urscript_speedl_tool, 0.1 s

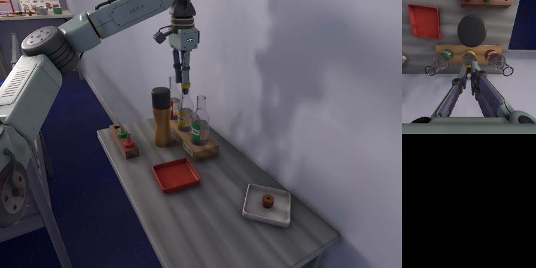R -44 283 795, 2 100 2, -51 -1 86, 7. Base. Camera 1321, 2 52 85, 100 -3 0

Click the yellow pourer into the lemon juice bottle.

speedl(in_tool([0.001, 0.004, -0.064, 0.00, 0.00, 0.00]), a=5)
rq_move(255)
set_base([0.000, 0.000, 0.00])
